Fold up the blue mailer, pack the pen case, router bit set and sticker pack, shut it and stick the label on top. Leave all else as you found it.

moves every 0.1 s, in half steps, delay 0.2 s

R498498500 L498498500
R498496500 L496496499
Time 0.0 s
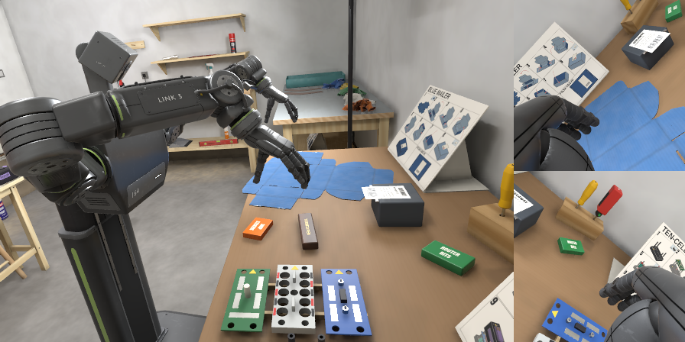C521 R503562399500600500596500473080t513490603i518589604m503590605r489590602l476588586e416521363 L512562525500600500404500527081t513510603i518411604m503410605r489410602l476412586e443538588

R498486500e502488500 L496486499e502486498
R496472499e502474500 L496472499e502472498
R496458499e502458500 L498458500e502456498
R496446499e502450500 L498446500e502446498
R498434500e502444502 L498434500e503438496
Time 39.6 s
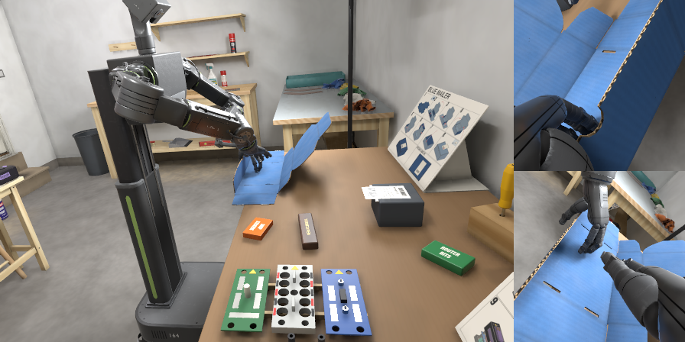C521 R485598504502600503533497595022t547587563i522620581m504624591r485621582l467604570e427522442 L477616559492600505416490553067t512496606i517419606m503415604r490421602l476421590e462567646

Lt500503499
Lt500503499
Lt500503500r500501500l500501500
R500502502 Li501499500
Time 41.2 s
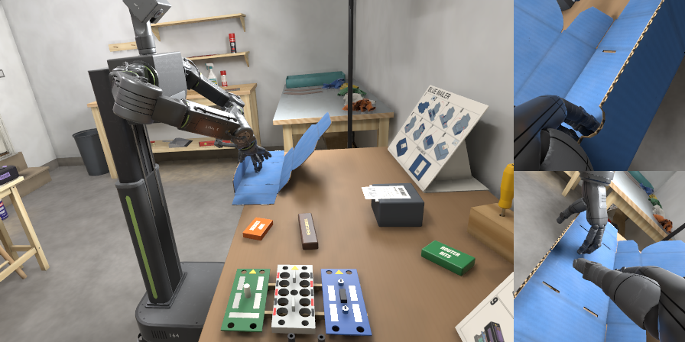C521 R485598504502600503533497594041t564557583i520607595m504614598r486616588l468602574e426522441 L477617559492600505416490553072t513502605i517419606m503415604r490423602l476422590e462567646

Rt468470501m500490502r501488505l505491507
Rt488489497
Rt494495499m500497500l501499501
Li501499500
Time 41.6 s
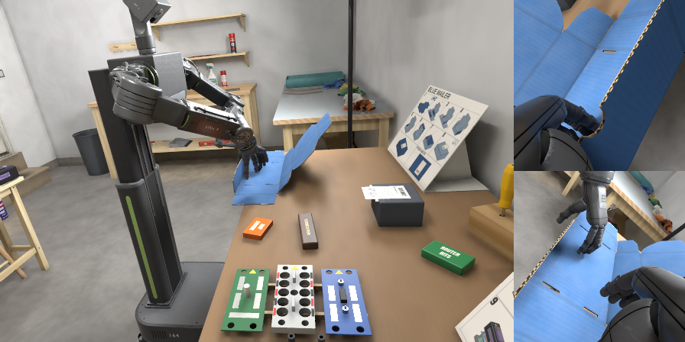C521 R485598504502600503533497594080t517492604i518590604m503592605r489593601l476589585e426522441 L477617559492600505416490553072t513502605i517419606m503415604r490423602l476422590e462567646

hold
Rt499500500
R516506483504502499500t499505502i500490502m500495500r500494500l500496502 Lt500501500
R543516453514504496500t499511502i500484502m500489500r500488500l500492504
R568524425523508492500t500511501i500485501m500488500r500488500l500492504
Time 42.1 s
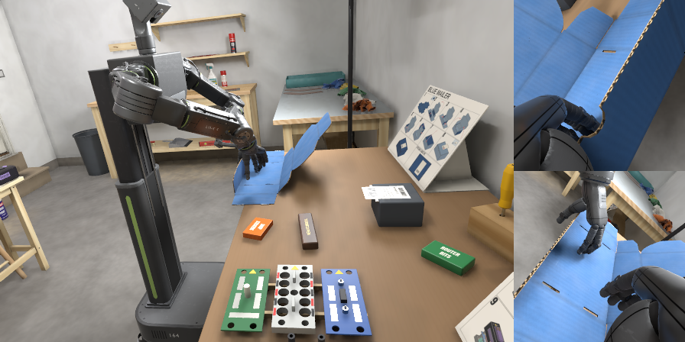C521 R485598504502600503533497594080t513489603i518589604m503590605r489591602l477588585e426522441 L477616559492600505416490553072t513502605i517419606m503415604r490423602l476422590e462567646

R582528411526510488500t500512500i500490500m500488500r500488500 Lt500498500
R584532414526510488500t500509500i500492500m500488500r500488500l500493503 Lt500496500i501501500
R582534429526510486500t500510500i500496500m500495500r500495500l500490502
R579540458525510488500t500504500i500497500m500495500r500495500
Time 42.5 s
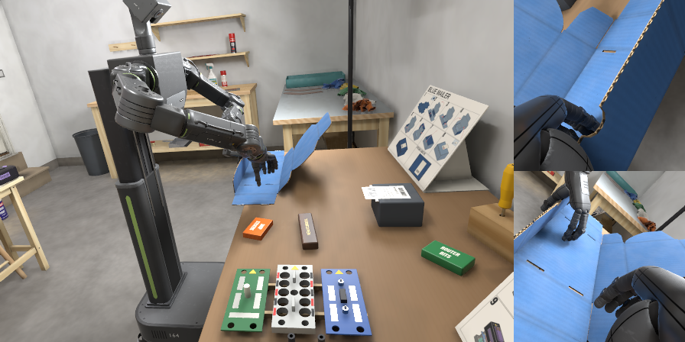C521 R495601494505599514536485592060t513502605i517572606m503577605r490577602l477580590e425528442 L477616559492600505416490553073t513502605i517419606m503415604r490423602l476422590e462567646

R574548493523510489500t500503500m500497500e542582548 Lt500501500i501500500
R562548525517508491500t500499500m500499500l500499500e540582553
R546542548511506492500t500507499i500495499m500498499e525572547 Lt500502500i501499500
R530530562t500501500i500500499m500499500e514554536
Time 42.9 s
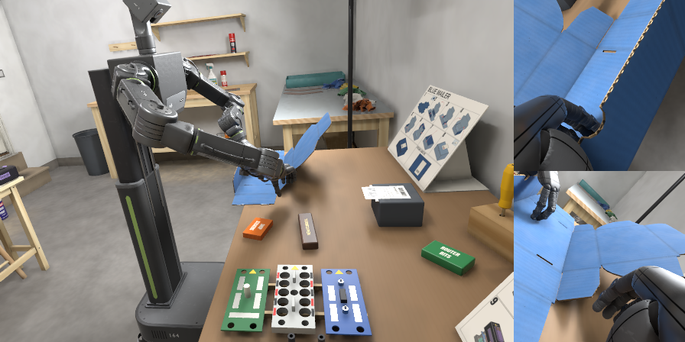C521 R509608485513595529539469586046t513509605i517568606m503569606r490569602l477570592e432540448 L477617559492600505416490553070t513499605i517419606m503415604r490423602l476422590e462567646

R517522570t500504500i500498500m500498500e506542527
R497514563502500498500t500499500i500502500m500500501 Lt500501500
R470502543506500497500
R449490526508502497500
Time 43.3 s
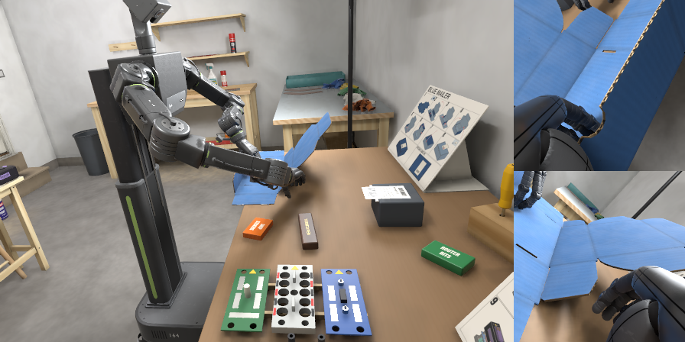C521 R515614495516593533540463584041t513512605i517566605m503567605r490568602l477570592e435551455 L477617559492600505416490553072t513502605i517419606m503415604r490423602l476422590e462567646

R438480519507504495500t500499500i501501500m500500499
R437478524507504495500i501501500
R437480528508504497500
R441488535i501501501
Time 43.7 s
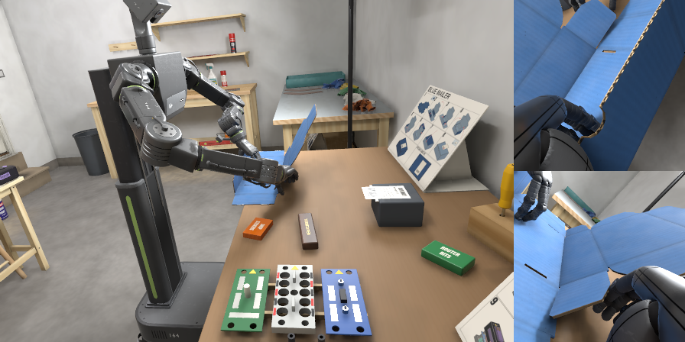C521 R509613501518591536541460582042t513512605i517567605m503567606r490568602l477570592e428552451 L477617559492600505416490553073t513503605i517419606m503415604r490423602l476422590e462567646

R443494541504502499500i501501501
R453498548500500500500e482488487
R466498556494498503500
R481496564489496506500
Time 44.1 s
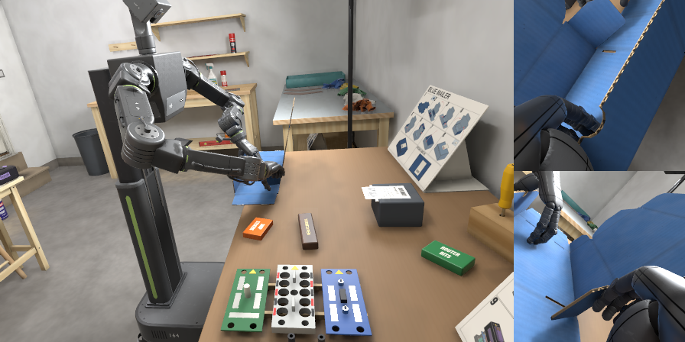C521 R498611506521590538542456580043t513512605i518567606m503567605r490568602l477570592e419550447 L477617559492600505416490553073t513503605i517419606m503415604r490423602l476422590e462567646

R496490569487492508500
R510490569485490508500i500500499
R528498565483490509500m500501501
R542510552483490509500i499500500
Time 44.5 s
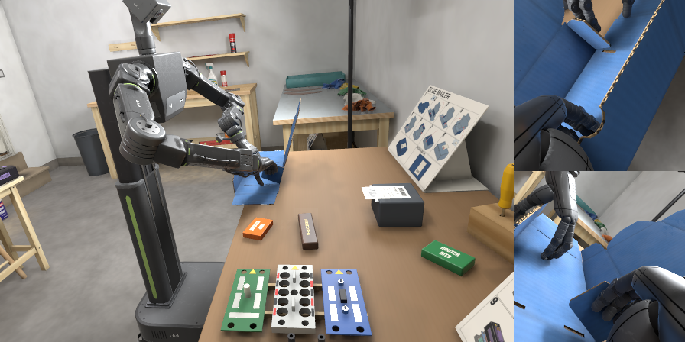C521 R494610516518592534542462582043t513512605i518567606m503567605r490568602l477570592e422547446 L477617559492600505416490553073t513503605i517419606m503415604r490423602l476422590e462567646

R551520541481492509500e582490546
R538512523485494506500e560484533
R507488507
R476462489496496501500
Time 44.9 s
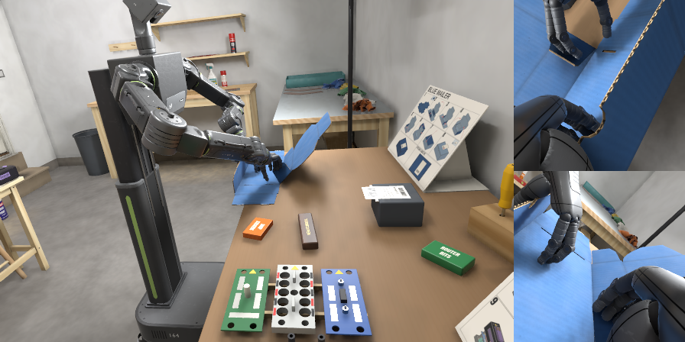C521 R500611526511596526538472588043t513512605i518567606m503568606r490567602l477570592e436545452 L477617559492600505416490553073t513503605i517419606m503415604r490423602l476422590e462567646

R460446476496494501500
R453440469496490503500
R448442463494488503500
R430454462496488503500
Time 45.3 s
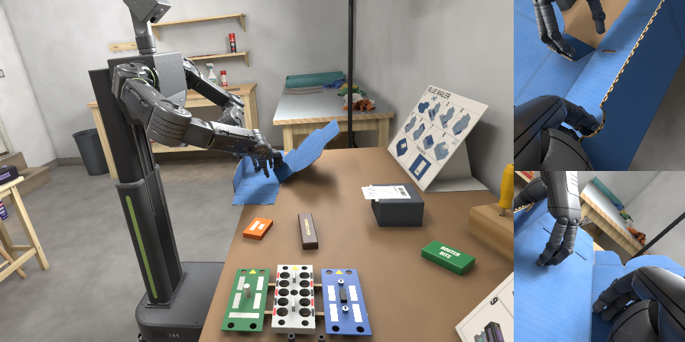C521 R498607525509597521536477590043t513512605i517567606m503568606r490567602l477570592e437539451 L477617559492600505416490553073t513503605i517419606m503415604r490423602l476422590e462567646

R407476461498488502500e425470457
R385496461500488502500
R375504460500490502500
R371508461500490502500
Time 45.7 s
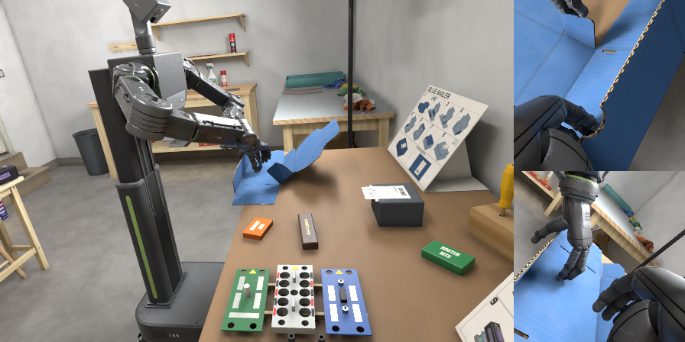C521 R487599519507598519530480593043t513512605i517567606m503567606r490568602l477570592e427533443 L477617559492600505416490553073t513503605i517419606m503415604r490423602l476422590e462567646

R371508461500490502500
R383518465500490502500
R405532474500492502500
R435552484
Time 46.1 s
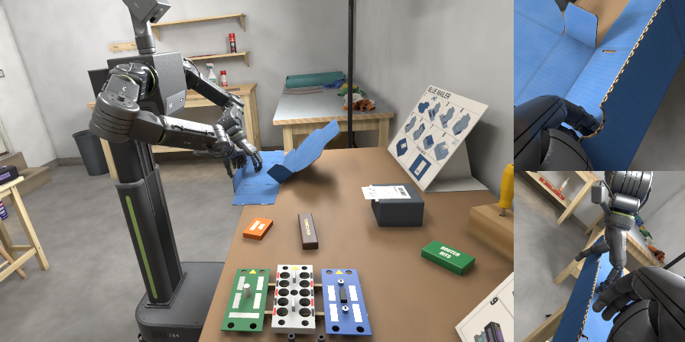C521 R465600512506598520525480595043t513512605i517567606m503567606r490568602l477570592e409529437 L477617559492600505416490553073t513503605i517419606m503415604r490423602l476422590e462567646

R463570494
R495566495498498502500
R529542490
R555516488496498501500e546512507
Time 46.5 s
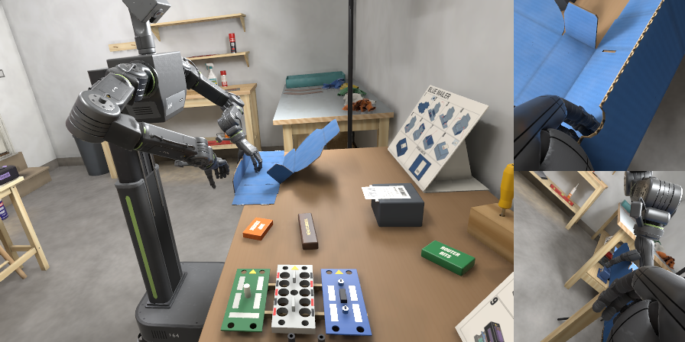C521 R451607508505598520522479595043t513512605i517567606m503567606r490568602l477570592e401529436 L477617559492600505416490553074t513503605i517418606m503415604r490423602l476422590e462567646

R568500494492496501500
R572494507488496502500
R570490522484496502500
R566486533482496503500
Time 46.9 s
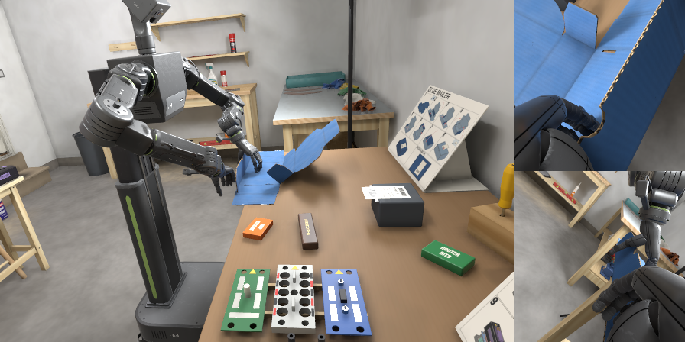C521 R458613506504598518521481596043t513512605i517567606m503567606r490568602l477570592e408532437 L477617559492600505416490553074t513503605i517418606m503415604r490423602l476422590e462567646

R563484541478494503500l499500499
R559486546476492504500
R558486550476490504500
R549488553480488503500 Lt499501500i501499500m501502501r500493500l500495498
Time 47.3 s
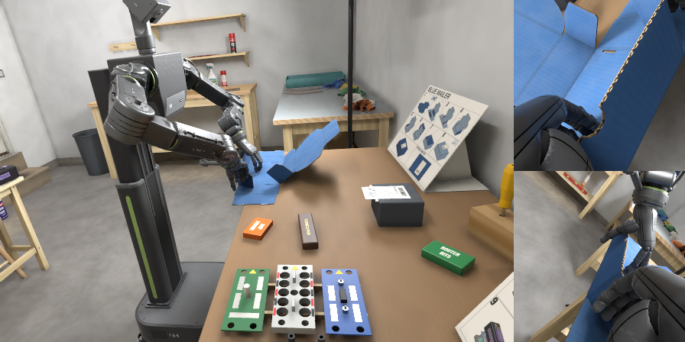C521 R469611511501600508518492598043t513512605i517567606m503567606r490567602l477569592e420532441 L477617559492600505416490553073t513503605i517419606m503415604r490423602l476422590e462567646

R537490557482488501500l500500501 Lt499500500m501504501r500501500l500500501
R517494560484486500500m500501499 Lr500502500
R493496564488484500500e558490538 Lt500498500
R482498553492486501500e541494528 Li501500500
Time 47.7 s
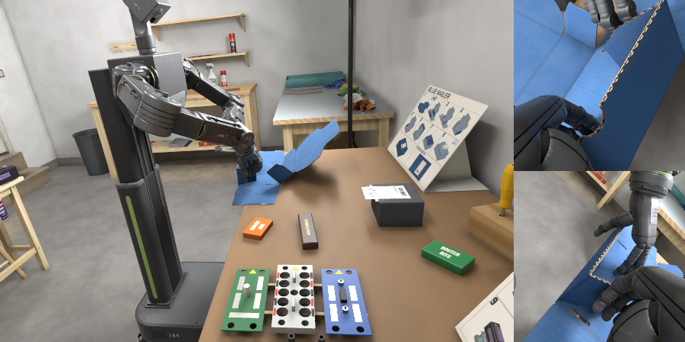C521 R478609519499600495511505599043t513512605i517567606m503567606r490568602l476569591e435532448 L477617559492600505416490553074t513504605i517419606m503415604r490420603l476419589e462567646

Ri501501499
R492500513
Li500499500
Ri500501500
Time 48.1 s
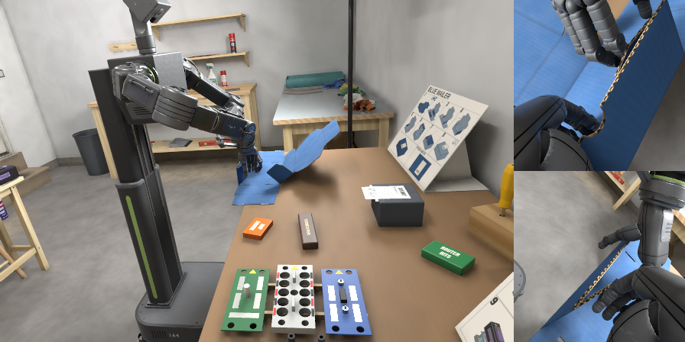C521 R477608528500599489503511599043t513512605i517567606m503568605r490568602l477569592e443531453 L477617559492600505416490553073t513502605i517419606m503415604r490423602l476422591e462567646

R500500500 Lt500501500
R508490497
R519472491
R525452480506504499500
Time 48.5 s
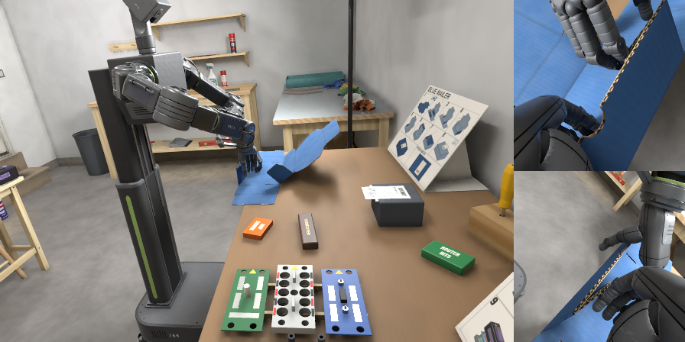C521 R477608528499599489503511599043t513512605i518567605m503568605r490568602l477569592e444531453 L477617559492600505416490553073t513502605i517418606m503415604r490423602l476422591e462567646

R519438467518510497500
R510434456530516497500t500494500i500507500m500506500r500506500l500506499
R500438449538520496500t500488500i500512500m500511500r500511500l501508499
R496456446540524496500t500484500i500515500m500516500r500513500l500511497
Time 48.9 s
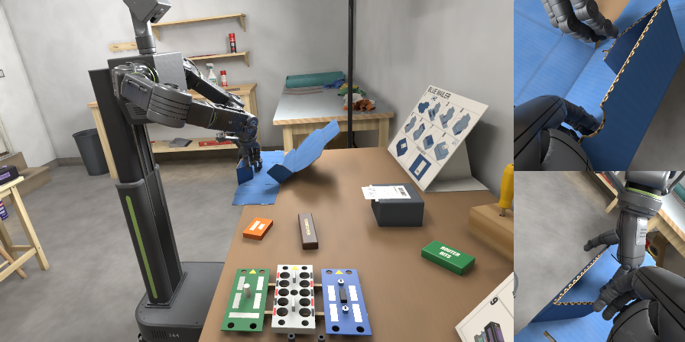C521 R480600525500600495506505600044t513511605i518568605m503568605r490568602l477569592e441529451 L477617559492600505416490553074t513503605i517418606m503415604r490423602l476422591e462567646

R490480445538526496500t500483498i500514499m500516500r500517500l500511496
R486500446538528498500i500509499m500511500l499510495
R482510446536530499500t500494499i500506499m500506500
R481514444536532499500
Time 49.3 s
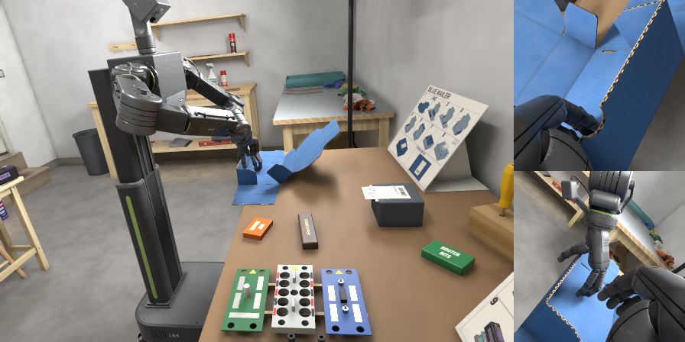C521 R479593516503598518520481596080t512493604i518585605m503586605r489586603l477582589e425529442 L477617559492600505416490553074t513503605i517418606m503415604r490423602l476422591e462567646

R481514444536532499500i500501500l500502499
R481516444536530499500
R482516446536530499500
R485514452532528497500
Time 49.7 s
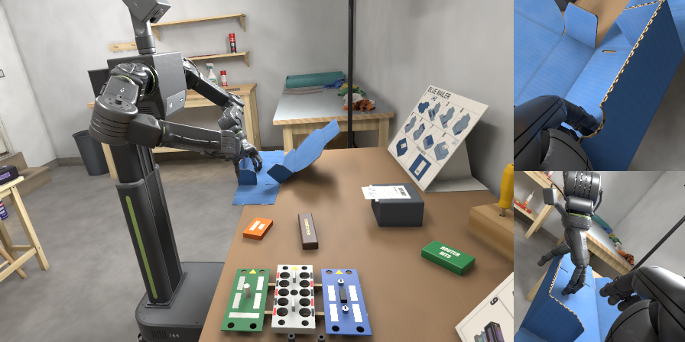C521 R476594507509592539537461584080t512489603i518590604m503590605r489590602l476587586e410531438 L477617559492600505416490553074t513503605i517418606m503415604r490423602l476422591e462567646

R488512461528524498500
R489510467522520499500
R489510469520518499500
R487510466524520498500
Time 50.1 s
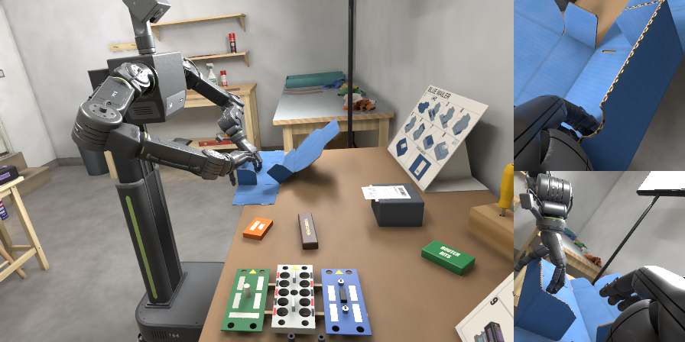C521 R474596500518583553548445568080t512490603i518589604m503590605r489590602l476588586e400534437 L477617559492600505416490553074t513503605i517418606m503415604r490423602l476422591e462567646

R486512458530526499500
R480514448534530499500
R479516444534532499500
R480516446534530499500
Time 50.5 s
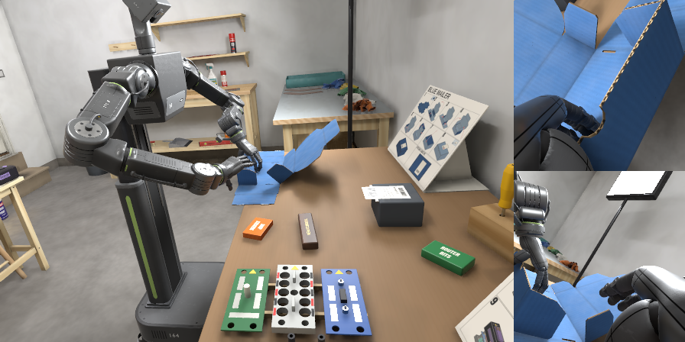C521 R472597494526574563556436552080t512490603i518589604m503590605r489590602l476588586e389543440 L477617559492600505416490553074t513503605i517418606m503415604r490423602l476422591e462567646

R480516448536530499500e435578562
R480516450536530499500e440578570
R481518452536532499500e449580577
R487532468538530498500e468584586
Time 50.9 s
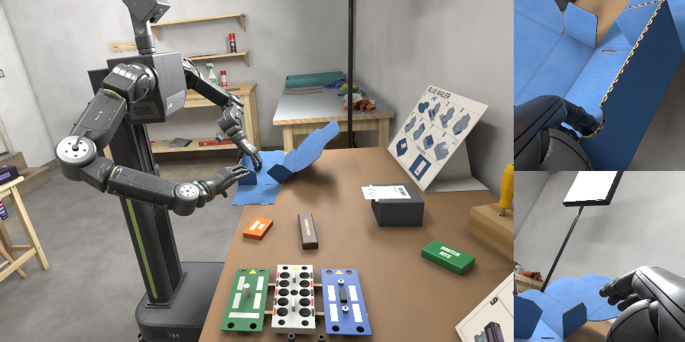C521 R469599484539559571563427527080t512490603i518589604m503590605r489590602l476588586e376556448 L477617559492600505416490553074t513503605i517418606m503415604r490423602l476422591e462567646

R496552486538528498500e488592595
R504566501540524498500e510596604
R508574511540524500500e522590606
R515564520534520499500e529574597
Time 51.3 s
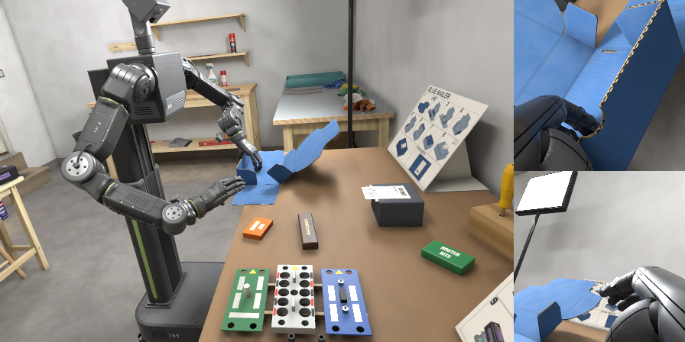C521 R467605478553542574564423498080t512490603i518589604m503590605r489590602l476588586e369570462 L477617559492600505416490553074t513503605i517418606m503414604r490423602l476422591e462567646

R523548531524514500500e530556580
R533528542512508500500e530542564
R539514547e526532555
R534480537505498505500e510518539
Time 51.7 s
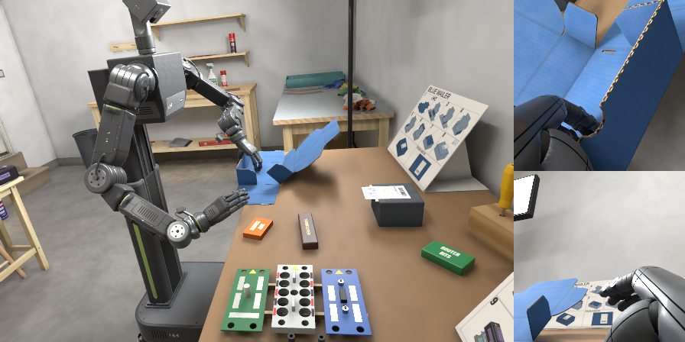C521 R470615482561527575562425476080t512490603i518589604m503590605r489590602l476588586e373584479 L477617559492600505416490553074t513503605i517418606m503414604r490423602l476422591e462567646

R526446524507494509500e491506524
R520424511510492515500e480494499
R522422511513492518500e479486479
R530434514518494524500t501500500
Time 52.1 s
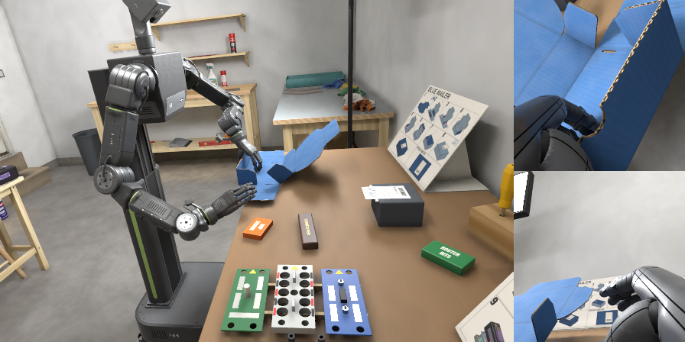C521 R475610488559526576565429474080t512489603i518589604m503590605r489590602l476588586e375587487 L477617559492600505416490553074t513503605i517418606m503414604r490423602l476422591e462567646

R539446518521494531500
R546460521523494535500
R550470523524496537500t501502501
R552484524522496537500
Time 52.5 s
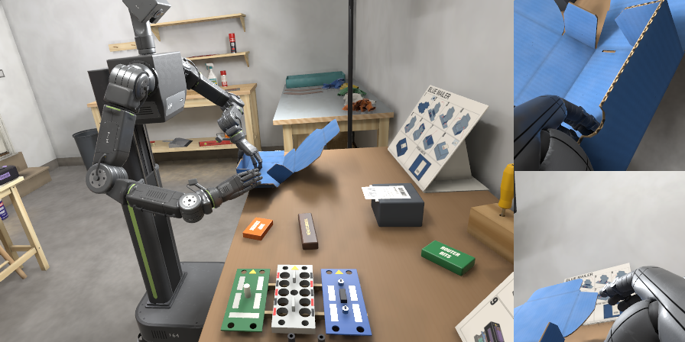C521 R480599490551527582577443471080t512488602i518589604m503590605r490590602l477588586e373585482 L477617559492600505416490553074t513503605i517418606m503414604r490423602l476422591e462567646

R557496528520496537500t502503501
R559506528518496540500t502503501
R561508527518496540500t502503501
R561514529516494540500t502503501e575458432
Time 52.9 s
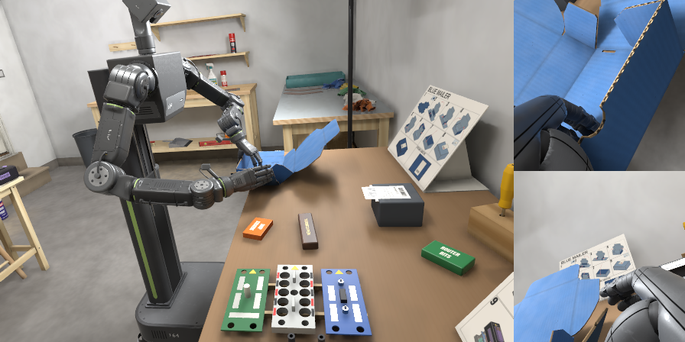C521 R489596495542526587588466467080t512488603i518589604m503590605r490590602l477588586e378580471 L477617559492600505416490553074t513503605i517418606m503414604r490423602l476422591e462567646

R563522531516492540500t503503501e588458438
R565530531512488541500t502502501
R568536532510486539500
R570536534508482537500
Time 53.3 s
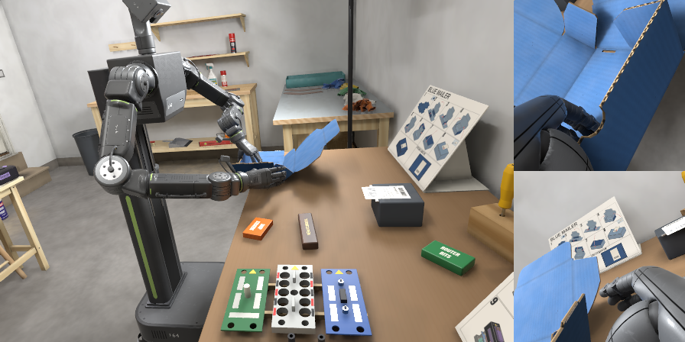C521 R499599501532526591595492470080t513490603i518589604m503590605r490590602l477588586e390574460 L477617559492600505416490553074t513503605i517418606m503414604r490423602l476422591e462567646

R568536538507480533500
R562530547503476520500
R551524555499474504500
R520508550501478492500
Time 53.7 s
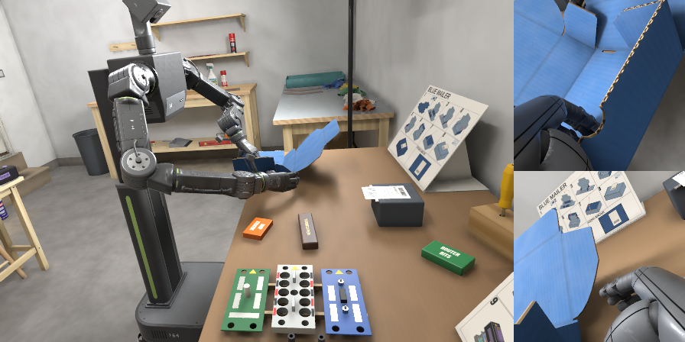C521 R511605507515525596597514481080t513490603i518589604m503590605r490590602l477588586e409570458 L477617559492600505416490553074t513503605i517418606m503414604r490423602l476422591e462567646

R483492533506486485500
R456476519507494483500
R447468512509498480500
R445464508507502483500t501499500
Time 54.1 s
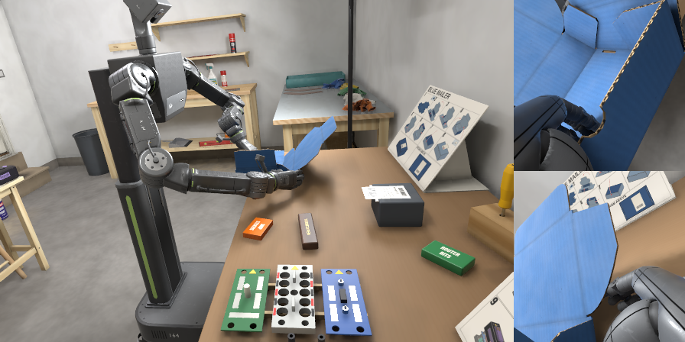C521 R513606514504523597599510494080t513491604i518590604m503590605r490590602l477588586e419573464 L477617559492600505416490553074t513503605i517419606m503415604r490423602l476422591e462567646

R447464508508504487500
R447464508509504493500t501498499i500499500e440494481
R447464508510506497500
R460474506t501498499
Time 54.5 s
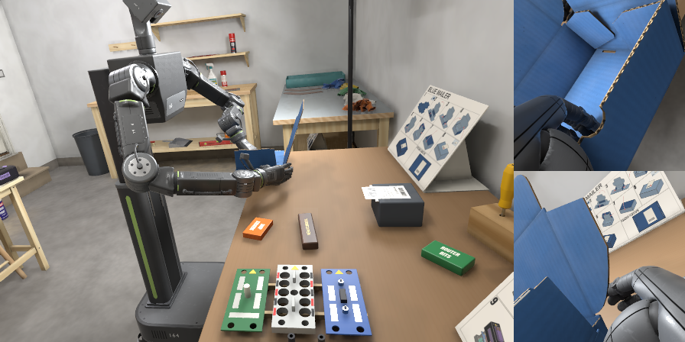C521 R503600516507518598600501493080t513491604i517590604m503590605r490590602l477588586e408575462 L477617559492600505416490553074t513503605i517419606m503415604r490423602l476422591e462567646

R478486503
hold
Ri501499501
R500500502
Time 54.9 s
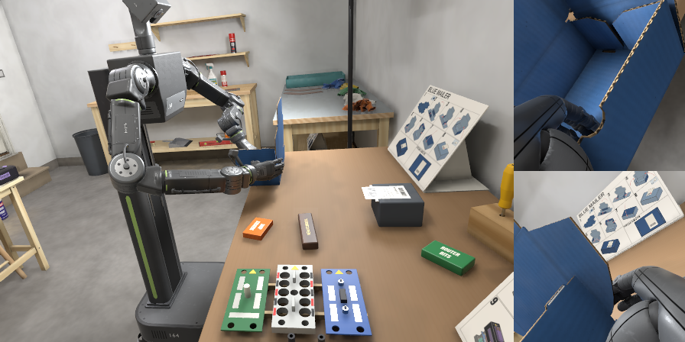C521 R497596516509515598600500491080t513490603i517589604m503590605r490590602l477588586e400573459 L477617559492600505416490553074t513503605i517418606m503415604r490423602l476422591e462567646

hold
Rt500501500
hold
R499500508501502504500t501502500i500498500
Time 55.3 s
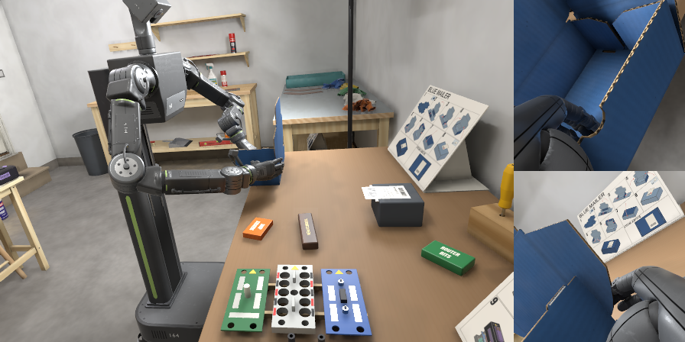C521 R497596516509514599600500491080t513489603i518590604m503590605r490590602l477588586e400573459 L477617559492600505416490553074t513503605i517418606m503415604r490423602l476422591e462567646

R501500520501508510500
R503502530502514516500t501503501
R503506536501518518500
R503512534498520514500t501503501i500499501
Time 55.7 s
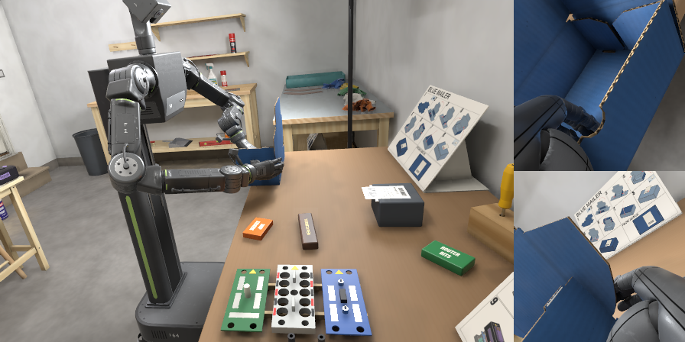C521 R497596518511514598599503488080t513491603i518588604m503590605r490590602l477588586e400573459 L477617559492600505416490553074t513503605i517418606m503415604r490423602l476422591e462567646

R503518534495518507500t502504501i500497501
R501524532492512501500t502504501
R503528532489506496500t501503500i500496501
R502526526489502494500i500496501
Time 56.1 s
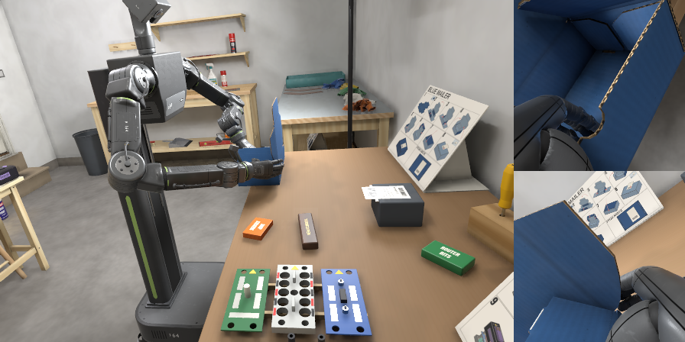C521 R498598523520516597597511478080t514491603i518588604m503590605r490590602l477588586e401571457 L477617559492600505416490553074t513503605i516419606m503415604r490423602l476422591e462567646

R501518518t497503500i500495501
R500510512t495503501i500494502
Rt494503501i500495502
Rt493503500i500495501
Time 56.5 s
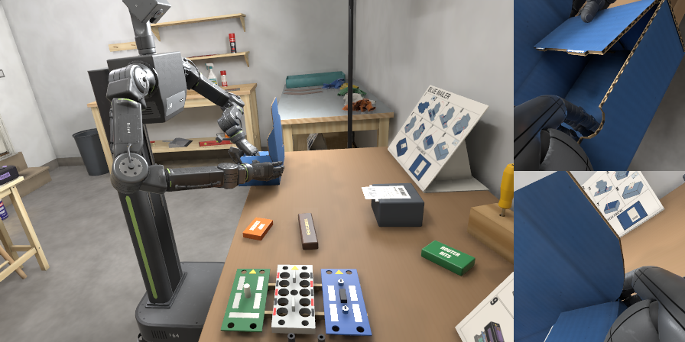C521 R498601525522520595597507476080t518492603i518585605m503590605r490590602l477588586e401573459 L477617559492600505416490553074t513503605i516419606m503415604r490423602l476422591e462567646

Rt493503500i499494501
Rt493503500
Rt492503500i499495501 L497518505
L500504500m501503501r500498500l500499500
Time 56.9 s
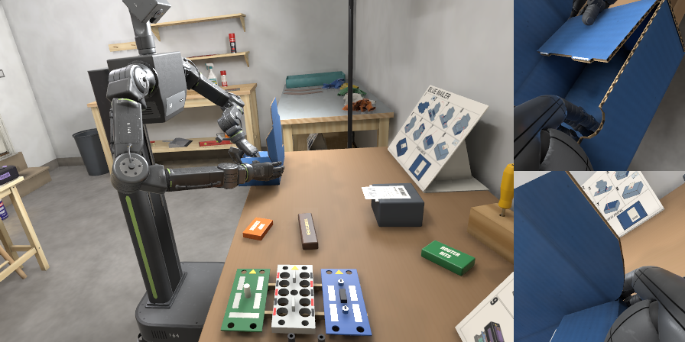C521 R498602526522520595597507476080t516492603i518583606m503590605r490590602l477588586e401573459 L477617559492600505416490553074t513503605i516419606m503415604r490423602l476422591e462567646

Ri500494501 L505488495505502507500t500501500r500496500l500497499e520484487
Rt493503500 L505474493498504500500m500502501r500494500l500495498e519480495
L501466492490506487500t500501500r500495500e509484509
L491466495482506476500
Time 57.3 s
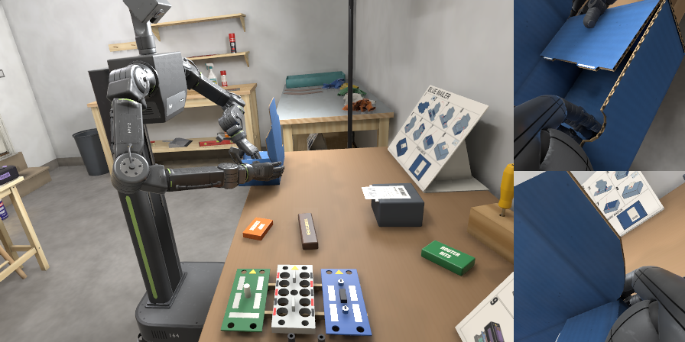C521 R498602526522520595597507476080t514492603i517580606m503590605r490590602l477588586e401573459 L478616559490599507416488553074t513504605i517418606m503417605r490421603l476420590e463567645

Ri499497501 L488470498477508469500
R496502503 L486474500475508465500i501499500
L486476500472510464500
L486476498472508464500
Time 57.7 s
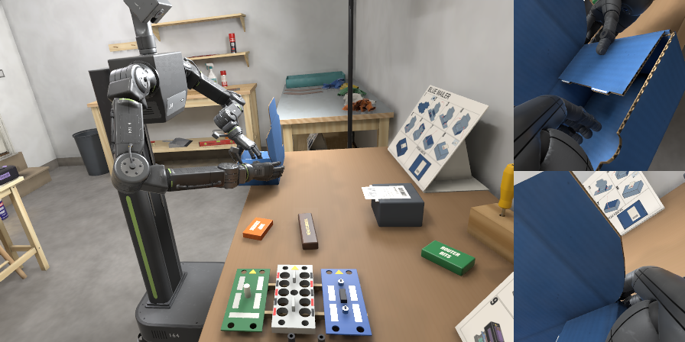C521 R498602526522520595597507476078t513493603i517578607m503590605r490590602l477588586e401573459 L478610557505600496418506557075t513505605i517418606m503417605r490417603l476417588e462565648

L486476498472508464500
Ri500499500 L486476498472508462500
Rt493502500i501499500 L486478498472510462500
Ri501500500 L481476485473518468500e475504520
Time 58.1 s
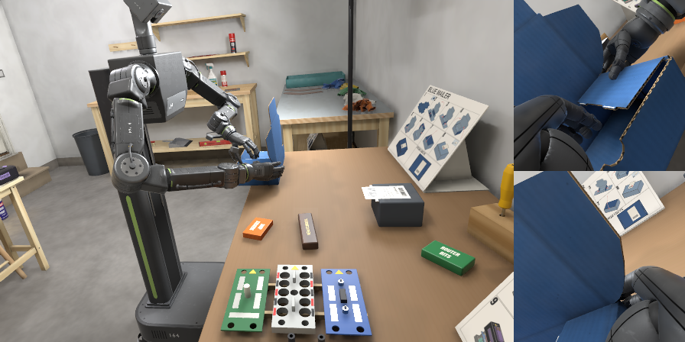C521 R498602526522520595597507476078t513493603i517578607m503590605r490590602l477588586e401573459 L476605556526595480425533558075t513505605i518417606m503417605r490417603l476417588e456567654

Ri501501500 L477476465478526475500
Ri500501500 L475480439483526484500
Ri500501500 L478490418491518491500
L481504414495510497500e517536425
